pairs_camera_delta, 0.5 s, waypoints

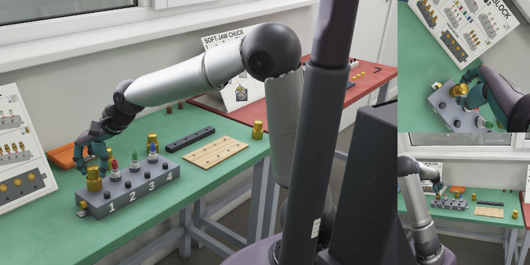R -259 94 1031, 0 90 44, -92 -18 35, 33, tips 15 23 125, 24 70 125, 7 71 125, -10 40 65, -21 39 59. Base. Camera 644, 2 -90 -44

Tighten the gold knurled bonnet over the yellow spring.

position x=-1 y=-3 z=-2 rotation rx=+0.9 ry=-51.2 rz=-24.2 grip=-1 thumb thumb_x=+0 thumb_y=+0 thumb_z=+0 index index_x=+0 index_y=+0 index_z=+1 middle middle_x=+0 middle_y=+0 middle_z=+0 ring ring_x=+0 ring_y=+0 ring_z=+0 little little_x=+0 little_y=+0 little_z=+0 | base forward=+0 left=+0 turn_left=+0.0
